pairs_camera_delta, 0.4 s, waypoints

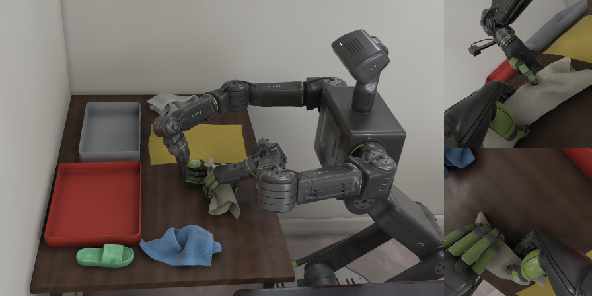R -39 92 1813, 89 32 32, -43 82 37, 18, tips 18 21 126, 22 55 126, 4 53 126, -13 50 122, -28 49 109. L -13 138 1764, -32 78 54, 95 28 16, 51, tips 13 -9 124, 20 -78 125, 4 -72 126, -13 -69 121, -28 -71 109. Base. Camera 1935, 6 -83 -56

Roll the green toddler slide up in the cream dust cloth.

R: position x=+1 y=+0 z=-1 rotation rx=+0.0 ry=+0.2 rz=+0.0 grip=-15 thumb thumb_x=-1 thumb_y=+22 thumb_z=-5 index index_x=-1 index_y=-5 index_z=-3 middle middle_x=+0 middle_y=-2 middle_z=-2 ring ring_x=+1 ring_y=+3 ring_z=-1 little little_x=+0 little_y=+5 little_z=+1 | L: position x=+0 y=-1 z=+0 rotation rx=+0.0 ry=-0.1 rz=+0.2 grip=-18 thumb thumb_x=+2 thumb_y=-13 thumb_z=-1 index index_x=+0 index_y=+10 index_z=-1 middle middle_x=+0 middle_y=+5 middle_z=-1 ring ring_x=+0 ring_y=+3 ring_z=+0 little little_x=+0 little_y=+3 little_z=+0 | base forward=+0 left=+0 turn_left=+0.0
